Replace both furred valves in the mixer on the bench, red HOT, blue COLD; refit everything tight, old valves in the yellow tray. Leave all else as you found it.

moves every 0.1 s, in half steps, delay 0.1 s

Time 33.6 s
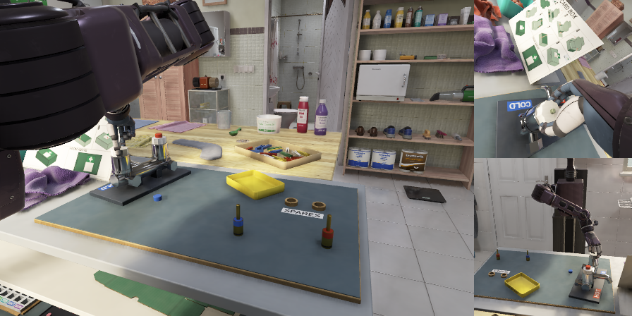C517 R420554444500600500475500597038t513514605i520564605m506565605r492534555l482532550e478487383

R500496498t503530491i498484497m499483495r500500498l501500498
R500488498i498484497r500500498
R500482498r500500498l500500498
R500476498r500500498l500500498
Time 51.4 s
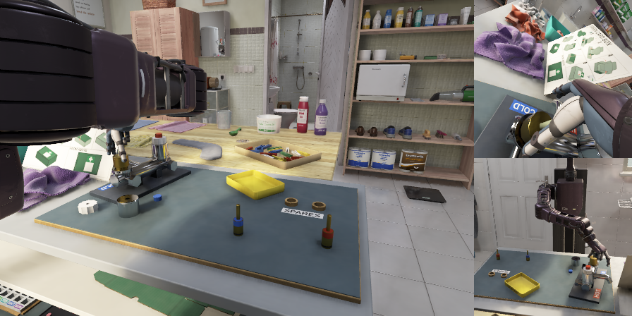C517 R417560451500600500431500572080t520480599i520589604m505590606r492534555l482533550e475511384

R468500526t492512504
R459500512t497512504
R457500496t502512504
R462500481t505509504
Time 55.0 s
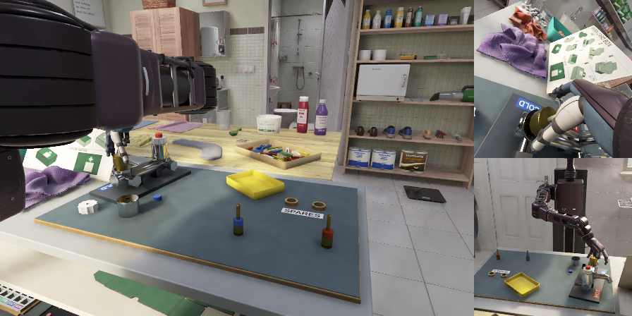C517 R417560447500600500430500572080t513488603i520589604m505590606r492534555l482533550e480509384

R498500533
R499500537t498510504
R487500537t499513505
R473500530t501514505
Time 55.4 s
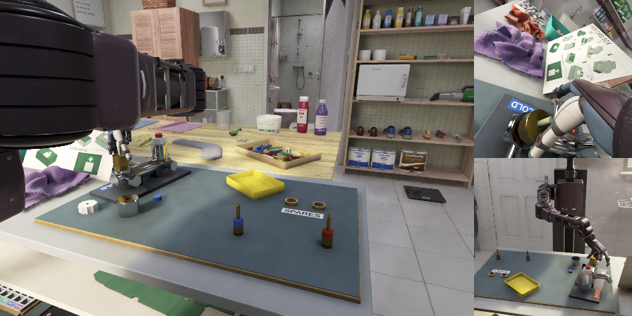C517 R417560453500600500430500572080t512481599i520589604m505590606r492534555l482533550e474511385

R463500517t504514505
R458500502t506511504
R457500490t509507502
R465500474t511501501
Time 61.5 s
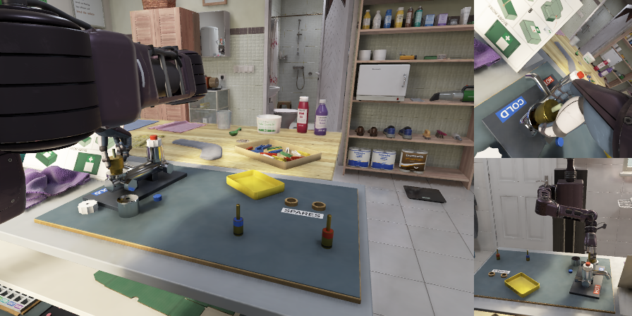C517 R419559436500600500527500596040t513513605i520566605m505566605r492534556l482533550e475505385

Rt500504500i500499500m500498500
Rt500505499i500497499m500498499
Rt501513497i499494498m500495498r500500498l500500498
Rt502520495i499489498m500491497l501500498
R498500498500472500500t502520495m500490497r500500497
R498498498500428500500t502520495i499488498m500489497l501501498
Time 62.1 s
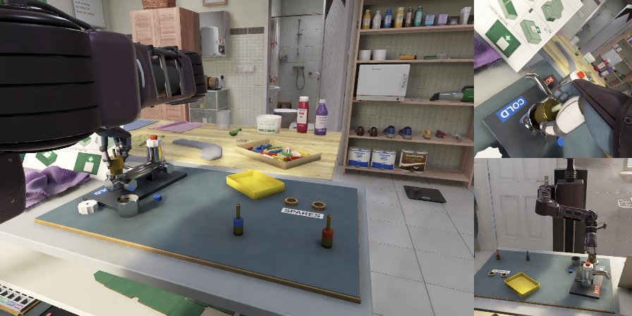C517 R419560436500600500523500597034t512516604i520564605m505563605r492534553l482533548e476505385

R500498498500394500500t502520495r500500498
R500500498500382500500m500490498r500500498l500500498
R497500496500388500500r500500498l500500498
R497500496500398500500
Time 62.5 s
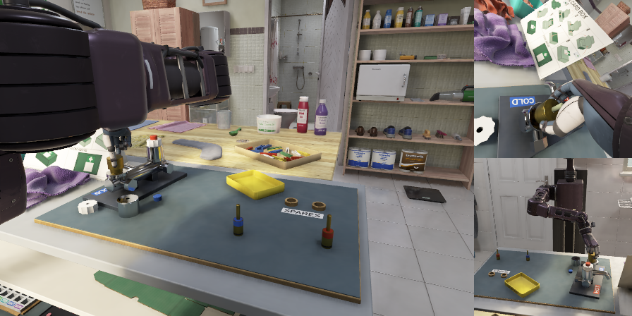C517 R420559436501600500453501588034t513517604i520564605m505563605r492534551l482533546e488505381

R498500498500408500500r500500498l500500498
R498494498500434502500
R496490499500466502500
R495488497500490500500m500490497r500501498l500501499
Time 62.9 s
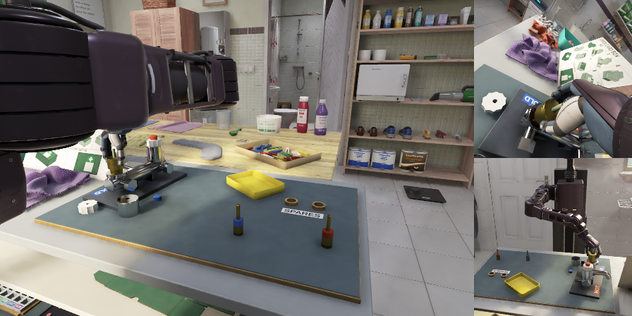C517 R420559436500600500419500559034t513516604i520563605m505563605r492534549l482533544e490508380

hold
hold
R497496496
R497500496t501516497i499492499m500493498r499501500l500501499
Rt500505499i500497499m500497499r500501500l500501500
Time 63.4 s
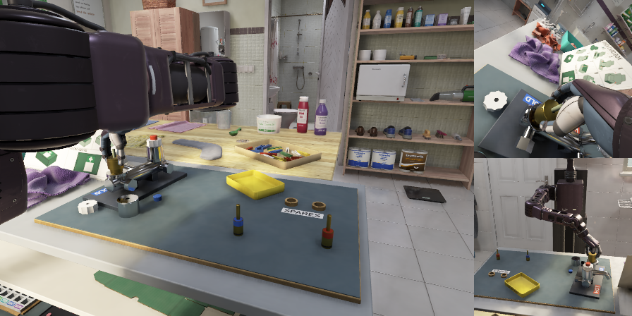C517 R420559436500600500419500559034t513516604i520563605m505563605r492534548l482534543e489508380

Rt500499500i500501500m500501500r500499500l500499500
Rt500497500i500503500m500503500r500499500l500499500
Rt501495500i500505500m500505500
Rt501492500i500508500m500508500r500500503l500500502
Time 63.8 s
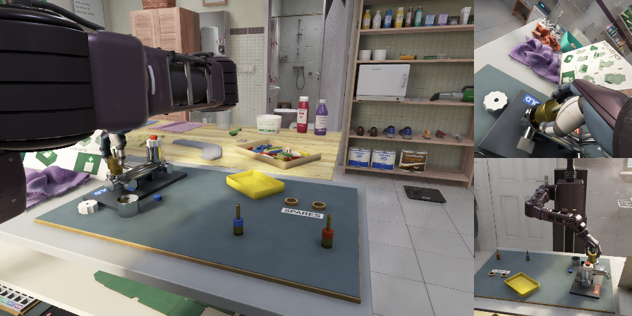C517 R420559436500600500419500559038t512514604i520565605m505565605r492534548l482534543e489508380

R498500500500506500500t500494500i500504500m500505500l500499503
R498500500500536500500t500497500r500500506l501499505e502502500
R498500498500572498500e502512498
R499498496500600498500t500501500l501500503
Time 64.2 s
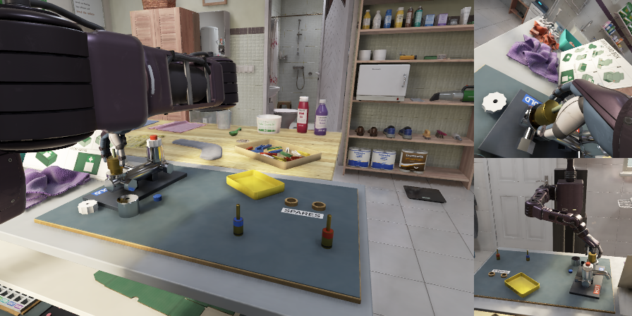C517 R419559436500600500428500569051t513507605i520571605m505571605r492534552l482533547e490509380

R498498498502616500500r500500502
R496500501502624500500m501500500l500500501e443478521
R494500499502626500500t500501500i500499500m501499500l500500501e416448528
R498498500502596500500t500505500i500495500m500495500
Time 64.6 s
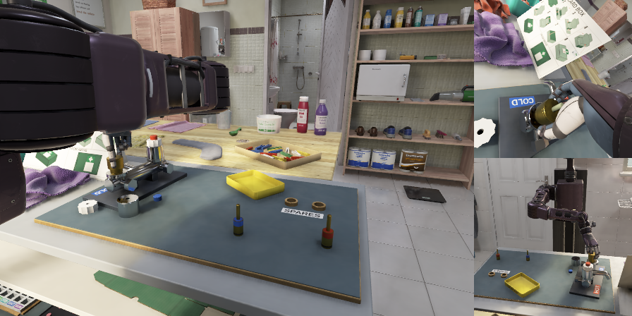C517 R420559436500600499484501599050t513508605i520571605m505571605r492534555l482533549e484509382

R500498498502552498500i500495500m500495500
R502502498t500505500i500495500m500495500
Rt500504500i500495500m500495500
R500500498500500500500t500504500i500495500m500495500
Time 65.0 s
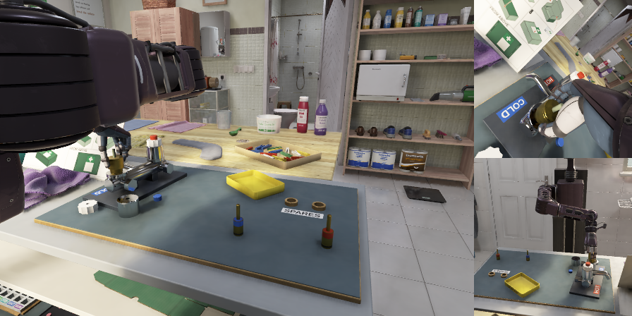C517 R419559436500600500527500596040t513513605i520565605m505566605r492534555l482533550e475503385

Rt500504500i499500500m500498500
R498500498500472500500t500505499i499498499m500498499
R498500498498428500500t501512498i499493499m500494498r500500498l500500498
R500500498498392500500t501519495i499489498m500490497
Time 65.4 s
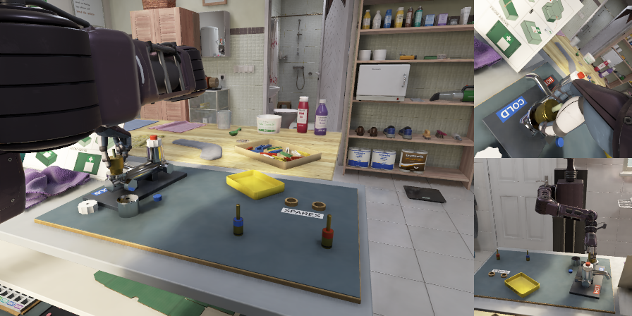C517 R419560436500600500517500599037t513515604i520564605m505564605r492534555l482533550e479503384

R500498498500378500500t501520495m500490497r500500497
R499500496500384500500t501521495i499488498m500489497l501500498
R498498498500394502500t500520495r500500498
R498498498500408502500r500500498l501500498
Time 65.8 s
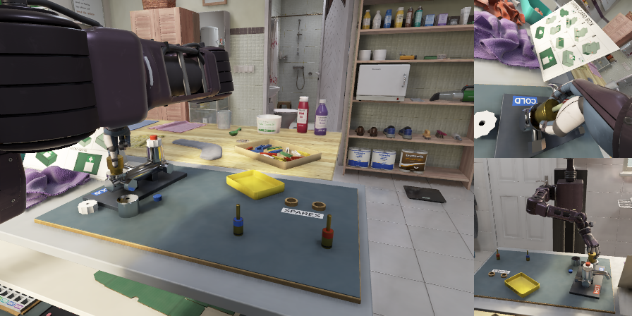C517 R420560436501600500445501583034t513516604i520563605m505564605r492534552l482533547e489504381

R498492498500438502500r500500498l500500498
R498488498
R498488498500492500500i499489498r500500498l500500498
hold
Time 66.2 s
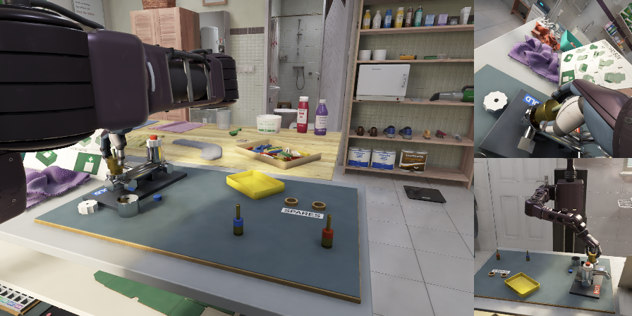C517 R420559436500600500419500559034t513516604i520563605m505563605r492534550l482533545e489507381

hold
Rr499501499l500501499
hold
R498492498
R498498498e495466505
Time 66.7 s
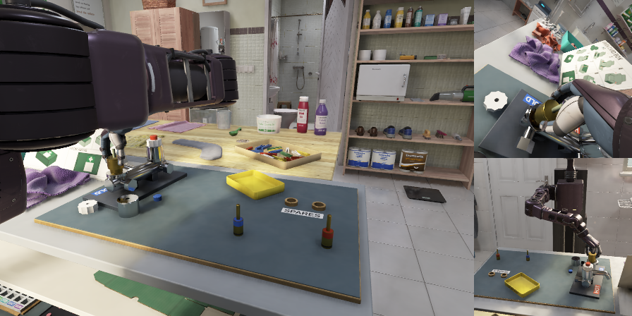C517 R420559436500600500419500559034t513516604i520563605m505563605r491534548l482534543e489507381

R497500496t500512498i499494499m500494499
Rt500501500i500499500m500499500
Rt500498500i500502500m500502500
Rt500497500i500504500m500504500
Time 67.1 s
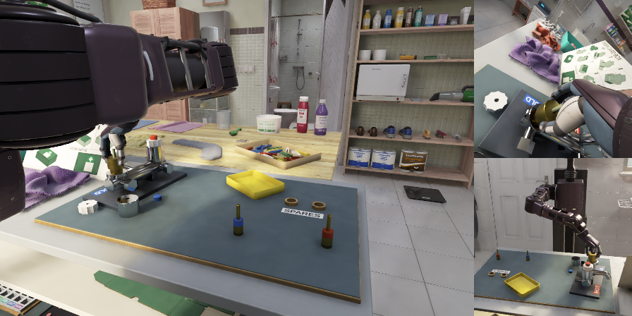C517 R419559436500600500419500559037t513514605i520564606m505564606r491534548l482534543e489502381

Rt500492500i500508500m500508500r500500502l500500501
Rt500493500l500498502
R500500500500514500500t500496500i500504500m500503500r500499505l500499504
R500500500500546500500r500500503e502494500
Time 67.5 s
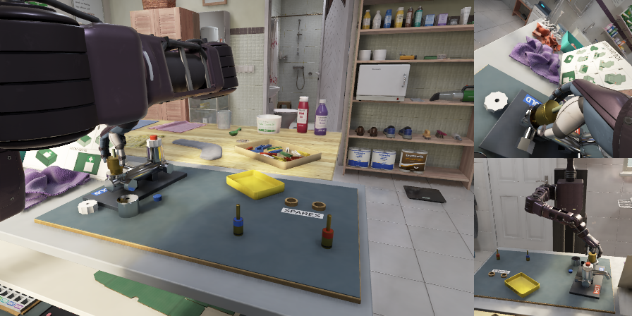C517 R419559436500600500420500561051t512507605i520571606m505571606r491534551l482533546e489502381

R498500498500574498500t500501500r500500502
R497500496500598498500r500500502l500500501
R496498499502612500500l500500501
R496498499502622502500r500500502l500500501e445524521
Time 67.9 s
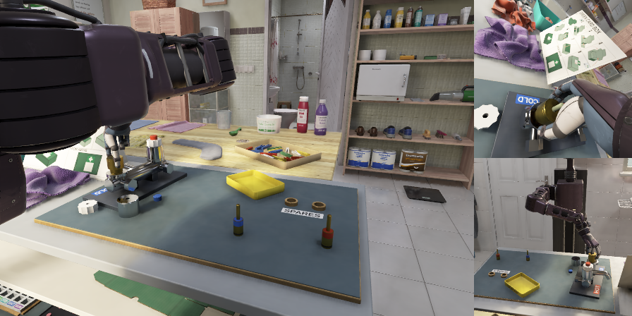C517 R420559436501600499466501594050t512508605i520571606m505571606r492534554l482533548e485500382

R496500499502624500500t500502500i500498500m500497500r500500502l501500502
R498500498500594500500t500505500i500496500m500495500
R498500498i500495500m500495500e445448510
R500502498500514500500t500504500i500495500m500494500e472440503
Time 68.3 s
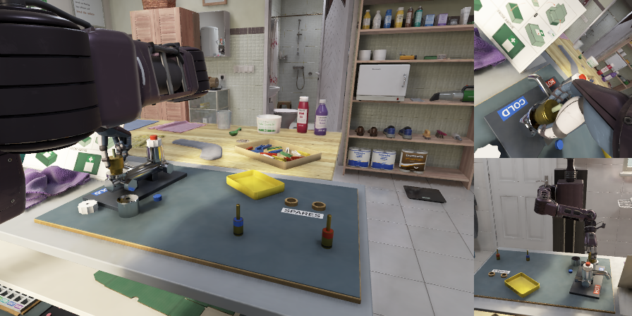C517 R419559436500600500525500597044t512511605i520568606m505567606r492534556l482533550e476504385

Rt500504500i500495500m500494500
Rt500504500i500494500m500494500
Rt500504500i500499500m500499499
R497500496500468498500t500502500i500498500m500497499
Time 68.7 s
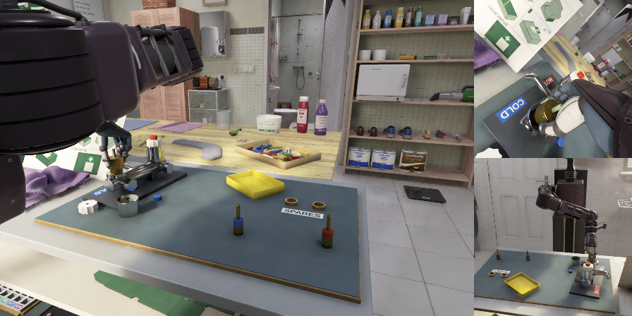C517 R419559436500600500527500596037t513514605i520563606m505564606r492534556l482533550e473496385

R497500496500424498500t501511498i499495499m500494498r500500498l500500499
R500500498500390500500t501518496i499490498m500489497l500500498e572498482
R501500496498380502500t501521494i499489497m500488496r500500497
R499500496498388500500i499488497m500487496l501500498
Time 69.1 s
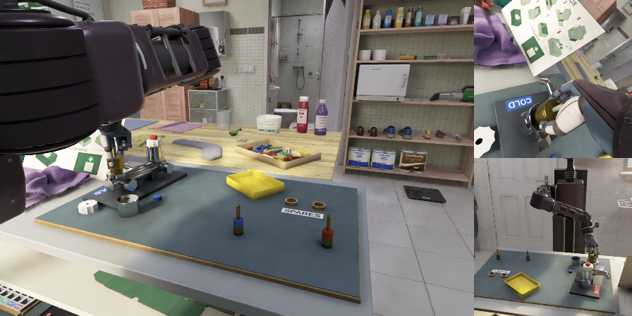C517 R419560436501600499468501595034t514517604i520563605m505564605r492534554l482533548e484496382

R500500498500400500500t500520495r500500498l501501498
R498498498500410502500r500500498
R498492498500438502500r500500498l500500498
R498488498500468502500
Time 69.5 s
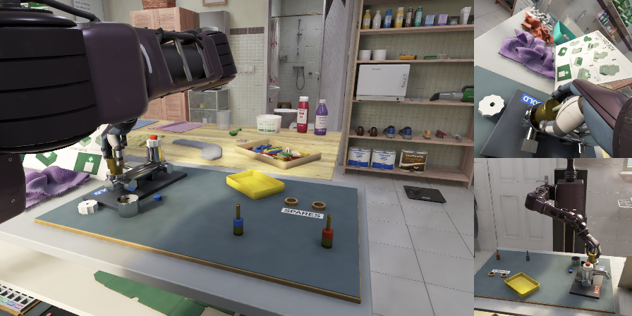C517 R419559436500600499421500562034t513516604i520562605m506563605r492534551l482534546e488500381

R498488498r500500498l500500498
hold
Ri498489498r500501498l500501498
hold
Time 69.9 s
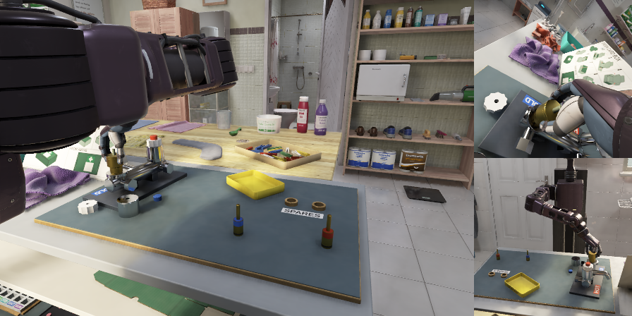C517 R419558436500600500419500559034t513516604i520562605m506563605r492534549l482534544e488500381

hold
R500486498
R500476498m499488497r500501499l500501500
R500466498e502474498
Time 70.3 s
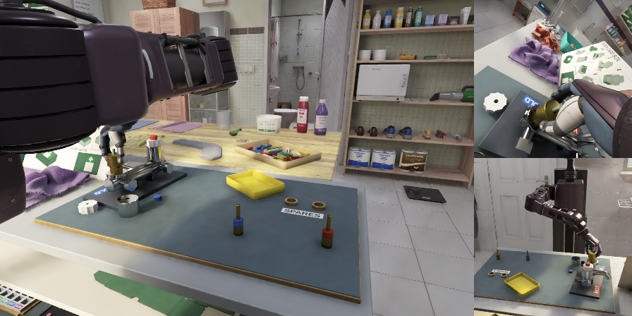C517 R419556436500600500419500559034t513516604i520562605m505563605r492535548l482535543e489499381

R497462496
R498454498
R498450498
R500454498
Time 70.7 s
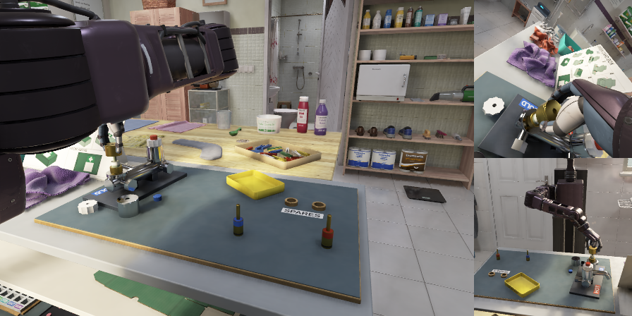C517 R419549436500600500419500559034t513516604i520562605m505563605r492535548l482535543e489495381

R498464498
R498480498
hold
hold
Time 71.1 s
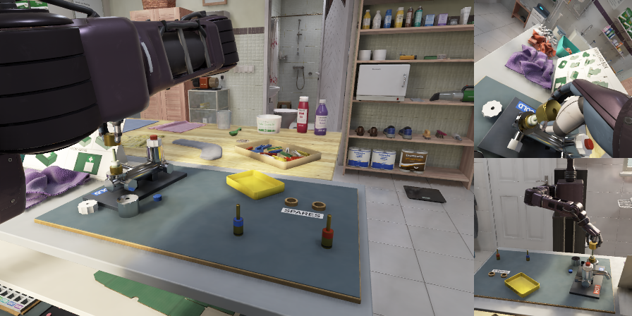C517 R419544436500600500419500559034t513516604i520562605m505563605r492535548l482535543e489492380

hold
R514492501500504500500
R532486506500512500500
R549492513500524500500
R554506514500534498500
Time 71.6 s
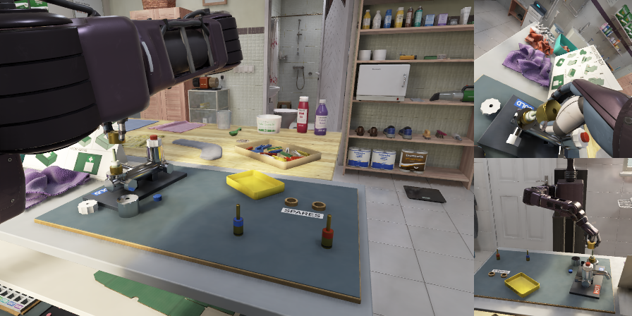C517 R425542437500600500423500564034t513516604i520562605m505563605r492535548l482535543e492491379

R554520514500540498500e522482486
R549526513500542498500e516484489
R545532512500542498500e511488492
R543534512500542498500
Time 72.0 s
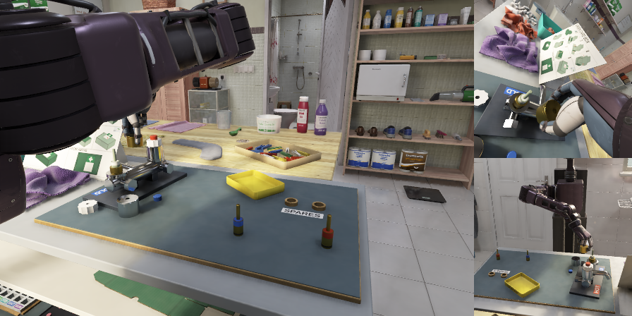C517 R435547440501600499443501582034t513516604i520562605m505563605r492535548l482535543e495489376

R543538512500542498500
R543538510500542498500
R538540509500542498500
R536542509500542498500
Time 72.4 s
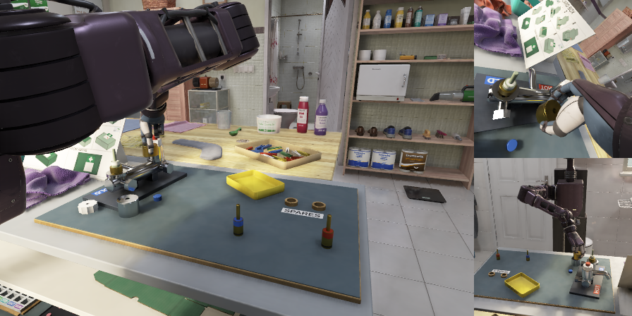C517 R443555443501600498468502595034t513516604i520562605m505563605r492535548l482535543e496490376

R534544510500542498500
R534544510500542498500e493522507
R532546508500542498500t500521495r500501499e489520508
R532548508500542498500
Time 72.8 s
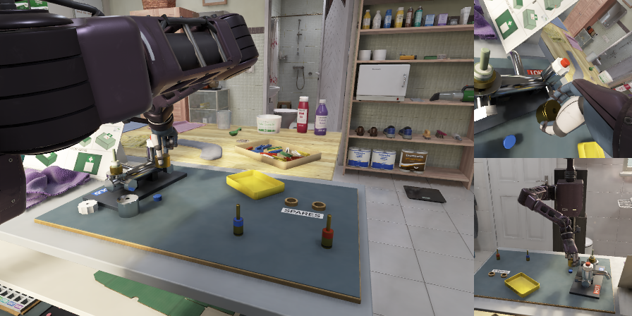C517 R450562444501600497492503600034t513516604i520562605m505563605r492535548l482535543e496493377

R530550507500542498500
R528552507500542498500
R523554506502534498500
R517554505502524498500t501516497i499492499m500491498
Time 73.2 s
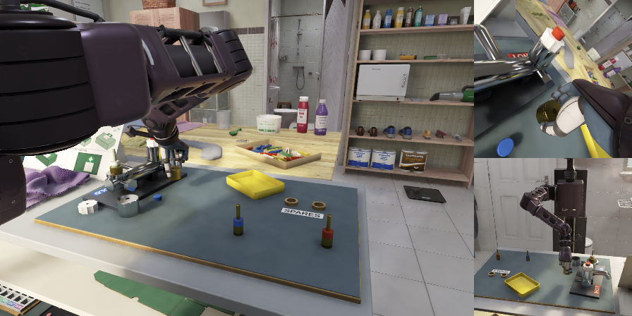C517 R456572446501600497520503598034t512516604i520562605m505563605r492536547l482535543e494499379

R508548500t500506499i500497499m500497499
R502536500500504500500t500499500i500501500m500501500
R498518498t500497500i500503500m500503500
Rt500496500i500505500m500505500
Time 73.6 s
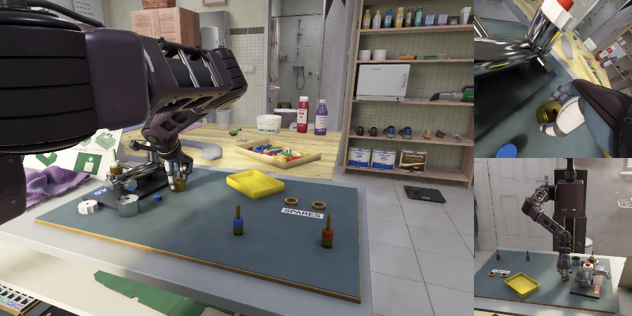C517 R458581447501600497527503596037t511514605i520563605m505564606r492536547l482535543e492506380

R498500498t501493500i500508500m500508500r500499504l501498502
Rt501495500i500506500m500505500r500499503l500499502
Rr500498505l500499504
Rr500500503
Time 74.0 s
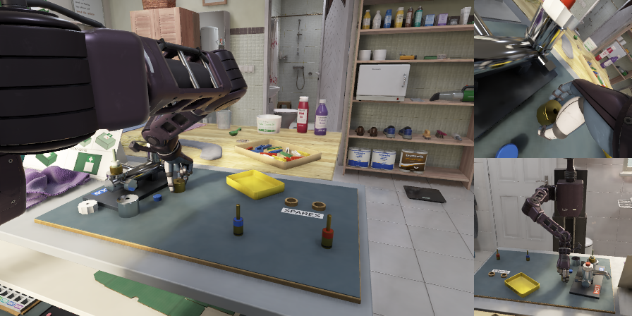C517 R458581447501600497527503596050t512508605i520570605m505571606r492535550l482534545e491506380

R498490498r499500503e496488503
R498474498r500500502l500500501
R491454498500498500500t500510500i500495500m500495500r500499503l501499503
R480440494500494500500
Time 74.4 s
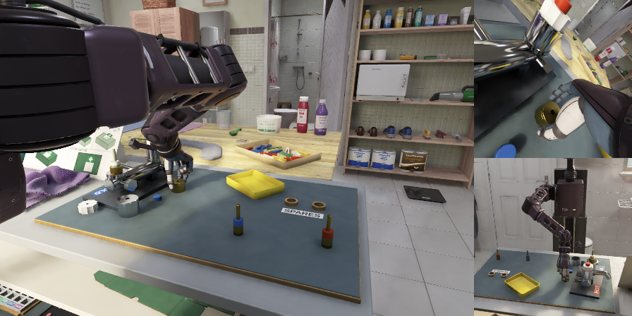C517 R457577446501600497527503596048t512509605i520570605m505570606r492534554l482533548e492503380

R461430489500484500500t500504500i500495500m500494500
R437426481502474500500t500504500i500495500m500494500
R421424478502466502500t500499500i500498500m500497500e488448500
R412428474502462502500t501508499i500497500m500497499r500500499l500500499
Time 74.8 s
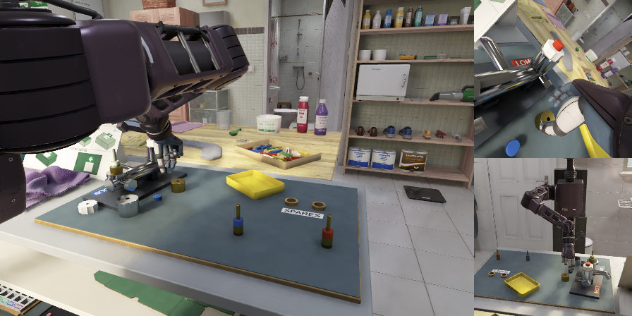C517 R449566444502600498515502599035t512516605i520564605m505563606r492534556l482533550e492497379

R410432474500460502500t500501500i500499500r499500500l499500500
R407438473500460502500t501511498i499494499m500493498r500500499l500500499
R410444474500462502500t500499500i500499500m500499500r500500501l500500501
R418454475502468502500e471472506
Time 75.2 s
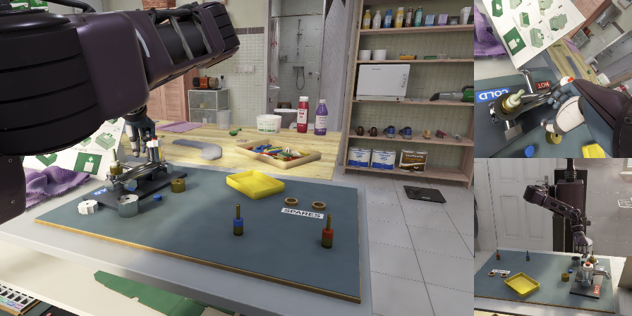C517 R432553440501600499489501599024t513522604i519560605m505558604r492534555l482533550e488488380

R431466479502478502500
R448478483500488502500
R468490490
R485496497500498500500t500499500
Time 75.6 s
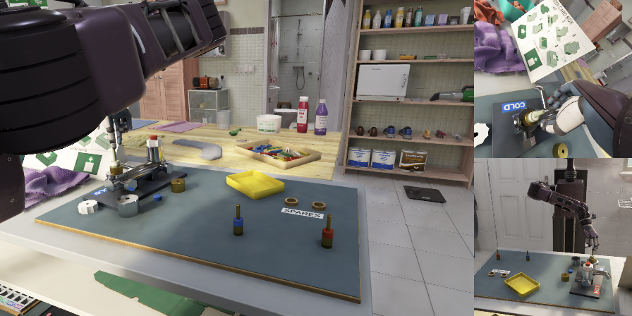C517 R420547436500600500476500597029t513519604i520561605m505560605r492534556l482533551e483484381

R496500499
hold
R500500498
R500502498
R498512498
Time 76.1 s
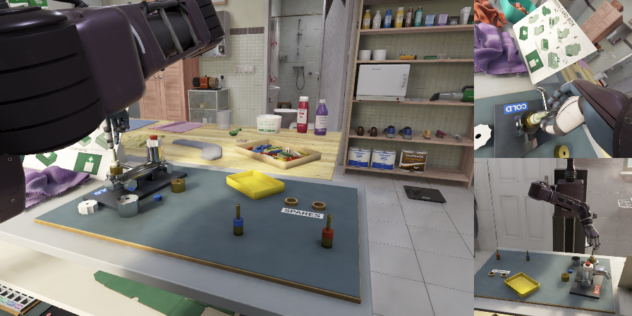C517 R419547436500600500475500597030t513518604i520561605m505560605r492534556l482533551e482484381

R498528498
R498544498
R500556498t500504500i500495500m500496500
R500552498
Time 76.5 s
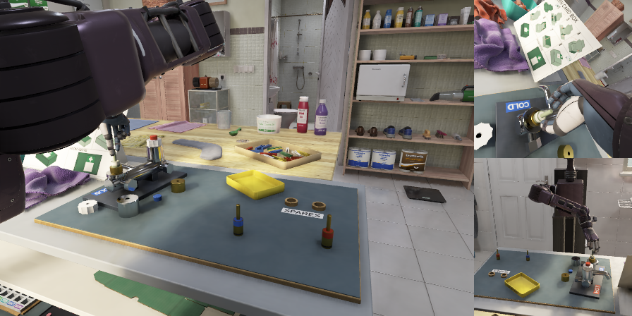C517 R419555436500600500475500597029t513519604i520560605m505560605r492534556l482533551e482489382

R500542498t500504500i500495500m500496500e495522505
R498524498t500504500i500495500m500496500
Ri500495500m500496500
Rt500503500i500495500m500496500
